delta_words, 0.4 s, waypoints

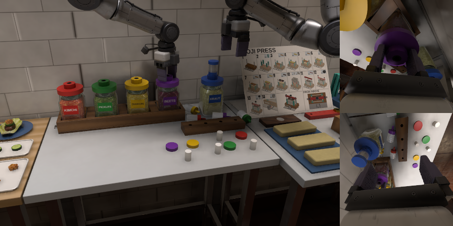R 228 216 965, 0 100 -1, 31 -1 -95, 94. L -10 337 1032, 1 100 0, 63 0 78, 50. Base. Camera 515, 0 44 90, 100 0 0

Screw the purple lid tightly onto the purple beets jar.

R right 0 L up 1 ccw 4 open 4 B500500500
